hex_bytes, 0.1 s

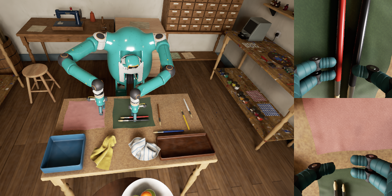R -249 915 806, 0 100 0, -13 0 99, 24, tips 0 -21 130, 12 20 131, -12 20 131. L -27 986 821, -2 100 -1, 14 0 -99, 24, tips 0 23 129, 12 -19 130, -12 -19 130. Base. Camera 1000, 5 69 72, 100 -7 0

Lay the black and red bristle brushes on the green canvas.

800800800800800800CF780080080080080080080080080080C8027E9800800800CA0800800800800800800800800800800800800
